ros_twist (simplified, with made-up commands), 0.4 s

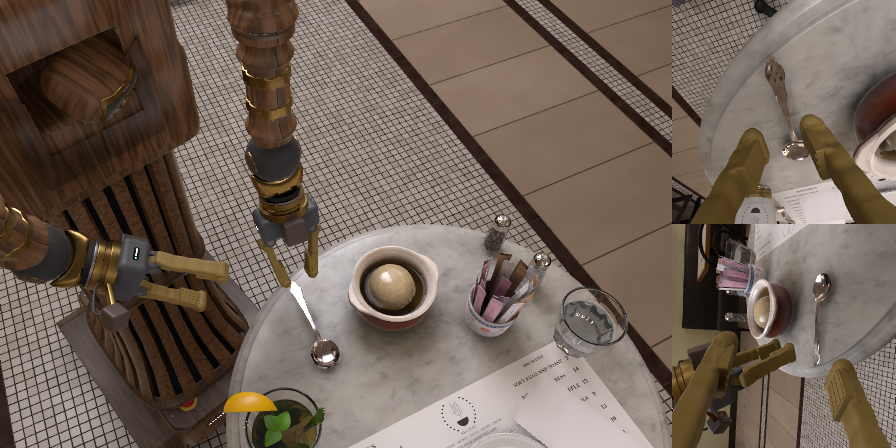R 392 -8 159, 54 70 -47, -29 -37 -88, 71. L 419 128 84, 31 -10 -95, 30 96 0, 27. Camera 788 -149 863, -42 40 -82, 66 75 3

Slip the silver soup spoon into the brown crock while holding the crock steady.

right_twist: {linear: {x: 0.000, y: 0.000, z: 0.000}, angular: {x: 0.00, y: 0.00, z: 0.00}}
right_gripper: {position: 0.071}
left_twist: {linear: {x: 0.030, y: -0.010, z: -0.067}, angular: {x: 0.00, y: 0.00, z: 0.00}}
left_gripper: {position: 0.024}
